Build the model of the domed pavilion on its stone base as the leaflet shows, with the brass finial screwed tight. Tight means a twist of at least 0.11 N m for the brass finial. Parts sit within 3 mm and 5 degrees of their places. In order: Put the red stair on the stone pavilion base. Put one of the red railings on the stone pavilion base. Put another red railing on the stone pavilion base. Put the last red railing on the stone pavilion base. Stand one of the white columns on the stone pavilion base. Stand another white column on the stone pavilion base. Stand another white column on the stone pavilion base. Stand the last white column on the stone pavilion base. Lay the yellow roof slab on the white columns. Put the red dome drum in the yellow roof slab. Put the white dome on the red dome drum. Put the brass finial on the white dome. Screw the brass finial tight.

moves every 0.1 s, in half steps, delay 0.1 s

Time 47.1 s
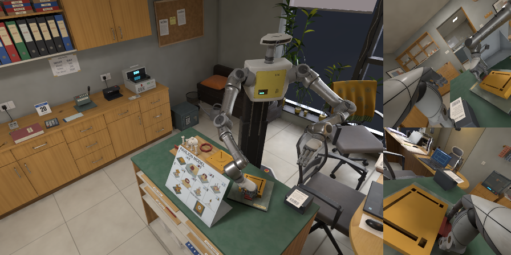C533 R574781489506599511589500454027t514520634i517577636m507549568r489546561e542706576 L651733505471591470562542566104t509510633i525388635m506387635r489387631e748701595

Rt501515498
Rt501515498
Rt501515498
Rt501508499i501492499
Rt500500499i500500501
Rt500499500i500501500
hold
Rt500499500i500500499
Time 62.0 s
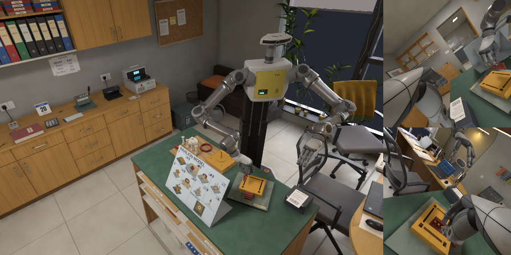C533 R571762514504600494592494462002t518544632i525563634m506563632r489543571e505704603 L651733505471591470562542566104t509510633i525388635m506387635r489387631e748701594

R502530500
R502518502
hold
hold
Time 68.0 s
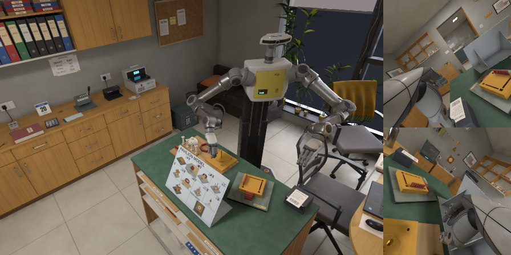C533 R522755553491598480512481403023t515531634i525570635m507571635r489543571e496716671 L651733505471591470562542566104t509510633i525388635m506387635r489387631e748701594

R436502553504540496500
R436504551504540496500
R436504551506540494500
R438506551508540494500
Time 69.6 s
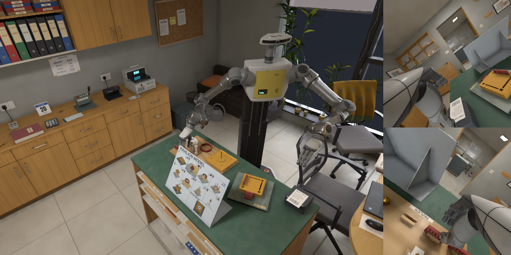C533 R477766589499600499425499434023t515531634i525570635m507571635r489543571e511725693 L651733505471591470562542566104t509510633i525388635m506387635r489387631e748701594

R500532504
R502516504
R502504504
hold
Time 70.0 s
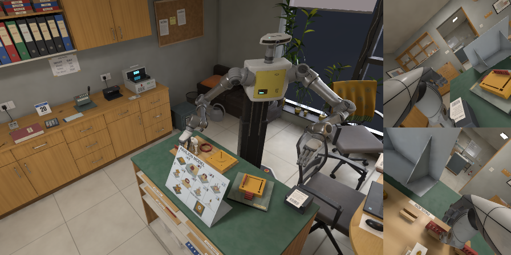C533 R476771589499600499424499435023t515531634i525570635m507571635r489543571e513727693 L651733505471591470562542566104t509510633i525388635m506387635r489387631e748701594

hold
R502506502
R502514500
R502522500
R502526502
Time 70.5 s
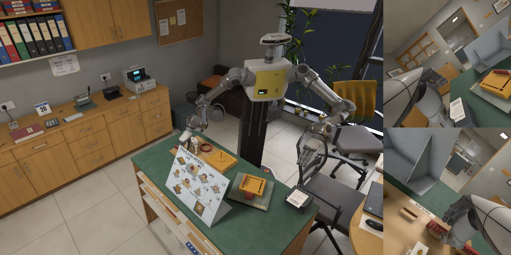C533 R476773589499600499424499435023t515531634i525570635m507571635r489543571e514727693 L651733505471591470562542566104t509510633i525388635m506387635r489387631e748701594

R502522502
R502514502
hold
hold
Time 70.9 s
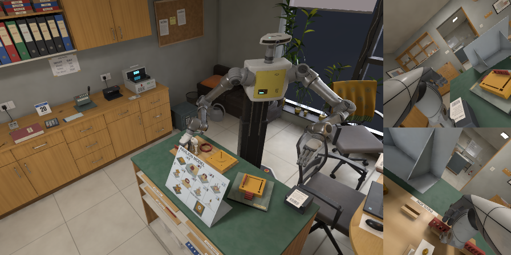C533 R476778589499600499424499435023t515531634i525570635m507571635r489543571e516729693 L651733505471591470562542566104t509510633i525388635m506387635r489387631e748701594

hold
Rt502512499i500492498m500492498
Rt504519496i499490497m499490496
Rt504519495i499490497m499490496
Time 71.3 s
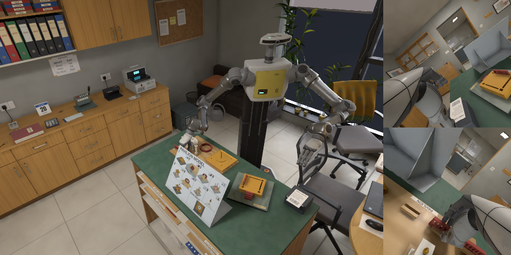C533 R476778589499600499424499435014t516537634i525566634m507567634r489543571e516729693 L651733505471591470562542566104t509510633i525388635m506387635r489387631e748701594

Rt504520493i498490496m499490495
Rt505522490m500491495
R502498502t505523489i499490496m500491495
hold
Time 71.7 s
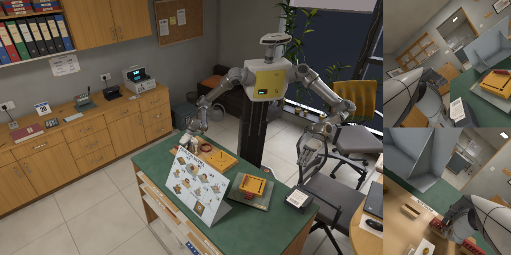C533 R476778589499600499424499435003t518544632i525563633m506563632r489543571e516729693 L651733505471591470562542566104t509510633i525388635m506387635r489387631e748701594

Rt504521490
Rm499490495
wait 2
R502486502
R502472502
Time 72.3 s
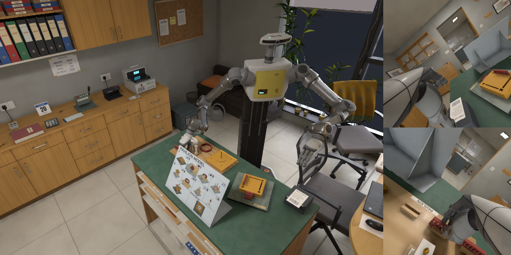C533 R476778589499600499424499435002t518545632i526563633m506563632r489543571e516729693 L651733505471591470562542566104t509510633i525388635m506387635r489387631e748701594

R504458502
R508448500
R518442493500498500500
R529442485498496502500e477488487
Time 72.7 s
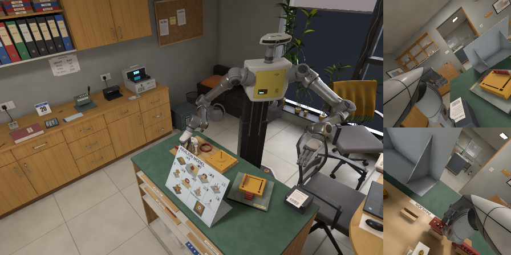C533 R477771589499600499424499435002t518545632i526563633m506563632r489543571e514727693 L651733505471591470562542566104t509510633i525388635m506387635r489387631e748701594

R547448474498494504500e485496479
R561456467496492504500e495508470
R576464458494490506500e504520464
R588474454492490506500e510528457
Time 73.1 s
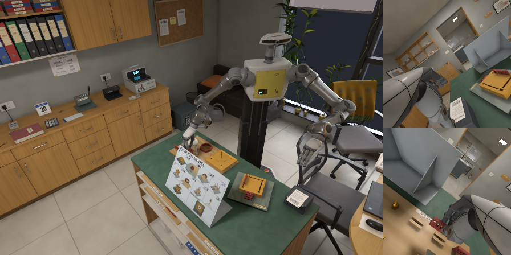C533 R485761584497600497427496432002t518545632i526563633m506563632r489543571e512727690 L651733505471591470562542566104t509510633i525388635m506387635r489387631e748701594

R596478447490490506500
R598482445490488504500
R600484445490488504500
R600486445492488502500
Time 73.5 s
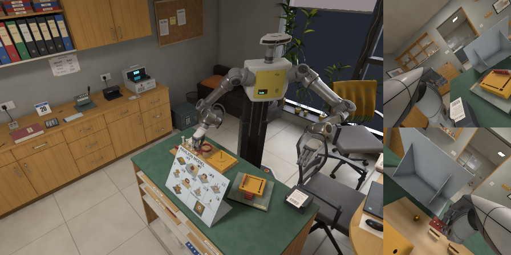C533 R504756573492599491432488428002t518545632i526563633m506563632r489543571e515733681 L651733505471591470562542566104t509510633i525388635m506387635r489387631e748701594

R600488445492486500500e525530431
R599488443494486498500e525528429
R599490443494486498500e531528424
R599492443494488498500e535526424
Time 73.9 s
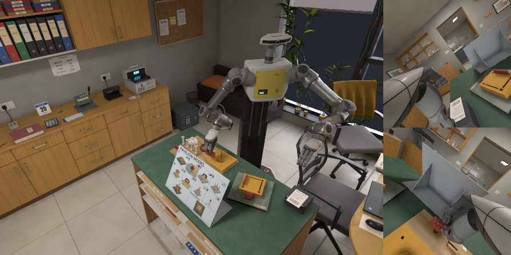C533 R524754560492598485439483423002t518545632i526563633m506563632r489543571e520740667 L651733505471591470562542566104t509510633i525388635m506387635r489387631e748701594

R600494445496488498500
R600494445496488496500
R599494443498486498500
R599496441502486498500
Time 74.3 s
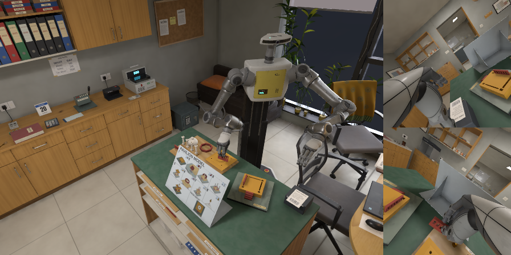C533 R544753548494598481446481418002t518545632i526563633m506563632r489543571e528745652 L651733505471591470562542566104t509510633i525388635m506387635r489387631e748701594

R599498441506488500500e548506404
R599498441510488500500
R597500441512488501500
R595502443514488501500
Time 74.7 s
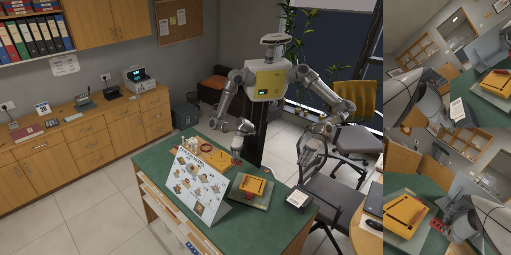C533 R564753535495599485453484413002t518545632i526563633m506563632r489543571e539747633 L651733505471591470562542566104t509510633i525388635m506387635r489387631e748701594

R588506450512490503500
R578512456510492504500
R560520465508494502500
R545528474504494502500e525492469
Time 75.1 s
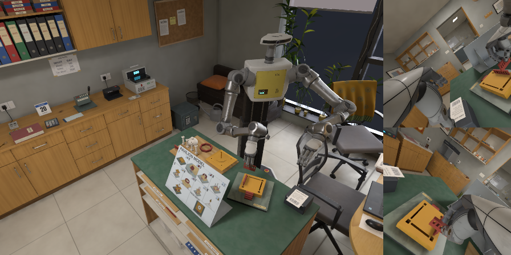C533 R583755524494600494460492409002t518545632i526563633m506563632r489543571e551745616 L651733505471591470562542566104t509510633i525388635m506387635r489387631e748701594

R527540485502496500500e512498489
R514548493e504504504
R504544500
R500532502
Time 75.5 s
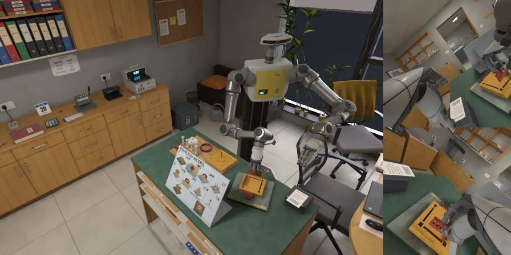C533 R590763520493600497462494408002t518545632i526563633m506563632r489543571e555745613 L651733505471591470562542566104t509510633i525388635m506387635r489387631e748701594

R498518502
hold
hold
hold
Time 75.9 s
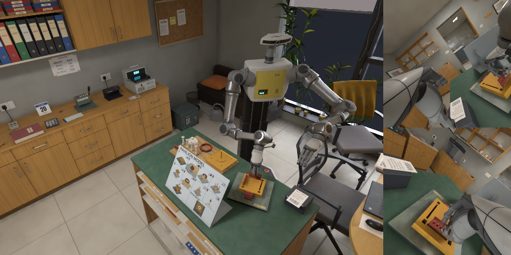C533 R590767520493600496462494408002t518545632i526563633m506563632r489543571e555746615 L651733505471591470562542566104t509510633i525388635m506387635r489387631e748701594

hold
hold
R498498502
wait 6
R498500502502502498500
R498502500506504494500
R496502500510504492500
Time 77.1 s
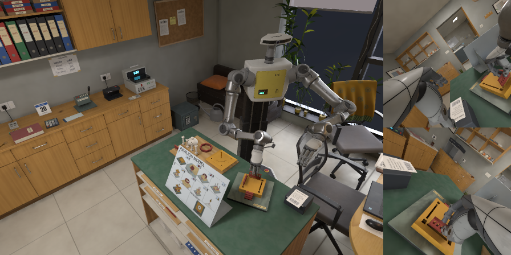C533 R589768520494600497462495408002t518545632i526563633m506563632r489543571e555746615 L651733505471591470562542566104t509510633i525388635m506387635r489387631e748701594

R498504500510504492500
R498504500
R498502502502502498500
R498500502
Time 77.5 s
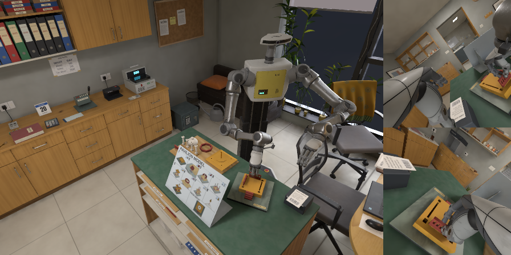C533 R589769520499600502459502409002t518545632i526563633m506563632r489543571e556746614 L651733505471591470562542566104t509510633i525388635m506387635r489387631e748701594

R500502502
R502502502
R502502502
R500502502498500498500
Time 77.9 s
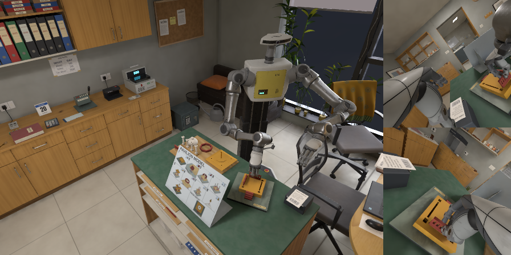C533 R589769520499600503459502409002t518545632i526563633m506563632r489543571e557746614 L651733505471591470562542566104t509510633i525388635m506387635r489387631e748701594

R498504502498500496500
R496506504498500494500
R496506504496500494500
R496508504
